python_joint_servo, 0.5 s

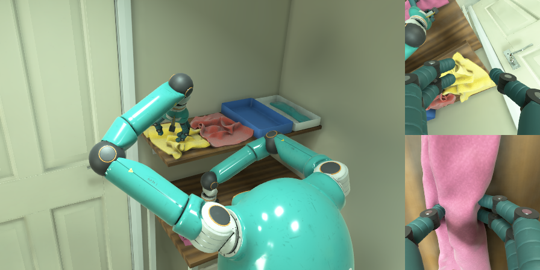R joints 91 31 -96 98 83 -66 93, 395 -8 18, 2 1 -100, 100 -9 2, 39, tips 0 -43 145, 12 14 146, -12 11 148. L joints 118 69 -56 109 -75 102 125, 410 152 486, 44 -8 -90, 55 81 20, 45, tips 0 32 145, 12 -30 147, -12 -31 147. Torso joints 484. Base. Camera -599 680 1069, 74 -49 -46, -53 -85 4
right.servo_j([1.596, 0.536, -1.670, 1.707, 1.449, -1.159, 1.615])
right.gripper.move(0.039)
right.move_thumb(0.000, -0.043, 0.145)
right.move_index(0.012, 0.014, 0.146)
right.move_middle(-0.012, 0.011, 0.148)
left.servo_j([2.053, 1.201, -0.972, 1.900, -1.316, 1.783, 2.175])
left.gripper.move(0.045)
left.move_thumb(0.000, 0.032, 0.145)
left.move_index(0.012, -0.030, 0.147)
left.move_middle(-0.012, -0.031, 0.147)
torso.move(0.484)
base.move(0.000, 0.000, 0.000)

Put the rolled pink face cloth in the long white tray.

right.servo_j([1.593, 0.535, -1.672, 1.707, 1.448, -1.156, 1.615])
right.gripper.move(0.024)
right.move_thumb(0.000, -0.028, 0.144)
right.move_index(0.012, 0.006, 0.143)
right.move_middle(-0.012, -0.004, 0.142)
left.servo_j([2.054, 1.201, -0.971, 1.899, -1.316, 1.784, 2.174])
left.move_thumb(0.000, 0.031, 0.145)
left.move_middle(-0.012, -0.030, 0.147)
